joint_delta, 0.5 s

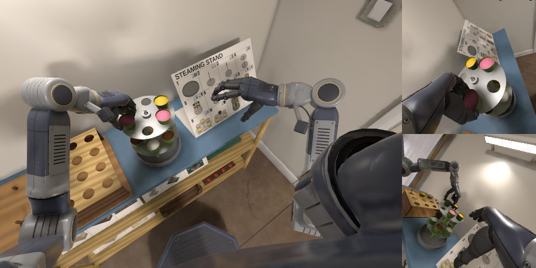R joints 84 23 -48 112 89 -90 -52, 410 -231 313, 35 45 -82, 50 65 57, 96, tips 15 -12 123, 21 106 124, 4 106 125, -13 107 122, -28 104 102. L joints 17 41 -33 95 39 -92 -17, 521 75 256, 0 0 -100, -68 74 0, 29, tips 15 -16 125, 15 -76 125, 6 -43 68, -10 -41 60, -21 -40 55. Torso joints 647. Base. Camera 99 -25 734, 51 -19 -84, -34 -94 0

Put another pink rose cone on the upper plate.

L502498500502500500498503t500503500i500498500m500500500r500500500l500500500 B500500500
